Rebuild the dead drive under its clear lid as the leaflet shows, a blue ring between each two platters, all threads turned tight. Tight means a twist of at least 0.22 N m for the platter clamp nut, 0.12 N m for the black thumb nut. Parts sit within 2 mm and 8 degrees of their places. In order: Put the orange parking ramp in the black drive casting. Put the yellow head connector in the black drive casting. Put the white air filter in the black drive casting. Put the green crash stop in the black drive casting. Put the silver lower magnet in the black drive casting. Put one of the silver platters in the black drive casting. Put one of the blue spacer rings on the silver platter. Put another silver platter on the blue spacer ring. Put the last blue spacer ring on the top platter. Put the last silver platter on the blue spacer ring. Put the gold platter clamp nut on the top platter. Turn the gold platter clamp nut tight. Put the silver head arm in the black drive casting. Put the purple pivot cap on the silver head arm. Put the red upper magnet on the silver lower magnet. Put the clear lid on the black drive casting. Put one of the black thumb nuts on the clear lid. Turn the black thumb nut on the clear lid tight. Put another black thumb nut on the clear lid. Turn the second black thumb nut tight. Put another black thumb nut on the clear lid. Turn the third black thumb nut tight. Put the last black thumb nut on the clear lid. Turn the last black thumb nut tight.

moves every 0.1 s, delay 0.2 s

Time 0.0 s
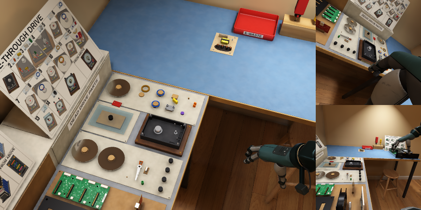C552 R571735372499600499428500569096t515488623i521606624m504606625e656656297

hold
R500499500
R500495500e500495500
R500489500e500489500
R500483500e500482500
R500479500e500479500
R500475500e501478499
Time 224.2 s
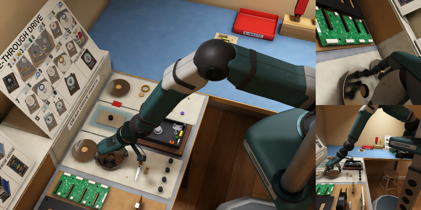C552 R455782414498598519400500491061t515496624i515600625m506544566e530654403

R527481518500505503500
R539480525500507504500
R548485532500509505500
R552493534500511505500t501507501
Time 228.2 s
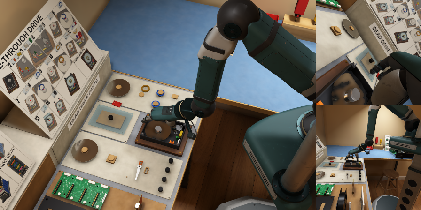C552 R496774440487596524404482520070t516489623i515603624m506543570e543640421

R500491501t500513501m500500502
R500489504499502500500t500511500i500489494
R500491508498503499500i501488483
R499495515497506499500i501489484
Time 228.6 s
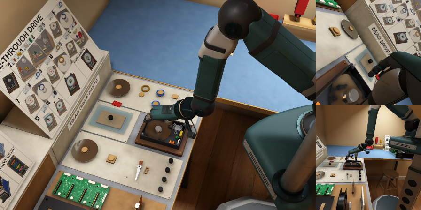C552 R496771441487596524404482520051t515500625i515589624m506543574e544637421

R498500524495508498500t500499497i501492489
R497504529494510498500t500505493
R497507531494511498500t501511485i500499500
R498508526495509498500t500511484
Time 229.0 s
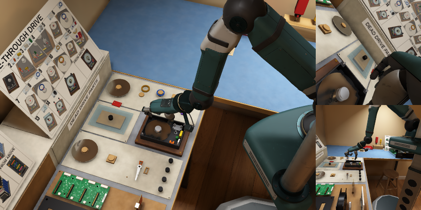C552 R496770448491598519406486530041t515504624i516576607m506543574e546637424

R499506519496506499500t500507492i500499500
R500505517497506499500t499498504i500497499m500500498
R500508520496507499500t500501498i500500499m499500500
R499511525495509499500i500501500m500500501
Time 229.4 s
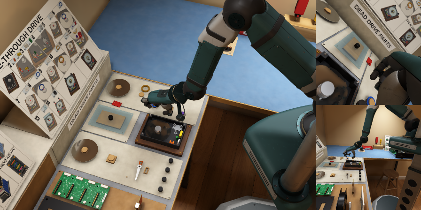C552 R495773457495599513410490541028t516517609i516575607m506543574e547639429

R498514529495510499500m500500501
R498515528495509499500t500501498
R499514525495508499500t500501499
R499514521496507499500
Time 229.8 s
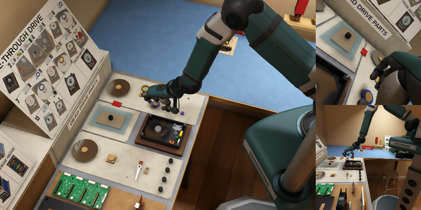C552 R494778467498600506415495553027t516517607i516575607m506543574e547645435

R500514519497506499500
R500510513498504499500
R500504507
hold
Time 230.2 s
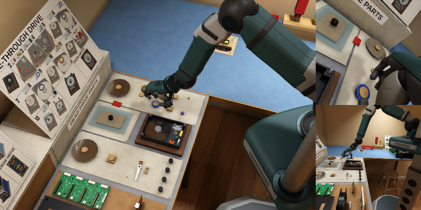C552 R494784475500600500421500561026t516518607i516575607m506543574e547651439

hold
R500500500
R500502500
R500505500
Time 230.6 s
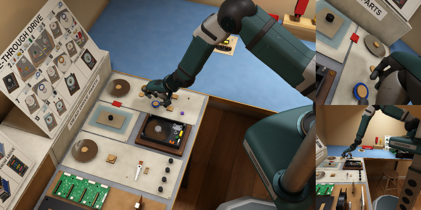C552 R494784476500600500421500561026t516518607i516575607m506543574e547651439

R500507500
R500508500
R500507500
hold
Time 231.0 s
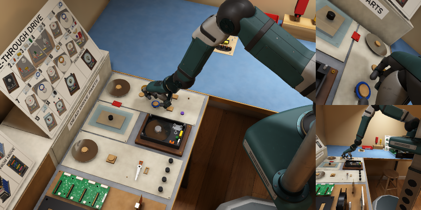C552 R494787476500600500421500561026t516518607i516575607m506543574e546653440

hold
hold
Rt501505500i500495501
hold
Ri501495500
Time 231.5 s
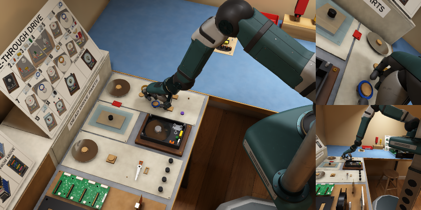C552 R494788476500600500421500561025t516519607i516574608m506543574e546654440

Ri501495500
Ri501495500
Rt499496500i500495500
Ri500495500
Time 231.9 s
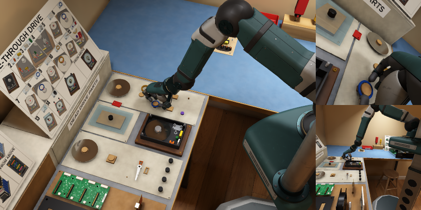C552 R494788476500600500421500561017t517524607i517568608m506543574e546654440

Ri501495500
Rt501500500i500499500
Rt501503499i501498498m500500499
Rt500505499i500497498m500500497
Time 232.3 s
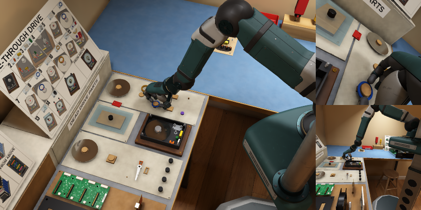C552 R494788476500600500421500561019t516520607i518564609m506543574e546654440

Rt500504499
Ri501495498m500500497
Ri501495498m500500497
R500499500m500500497
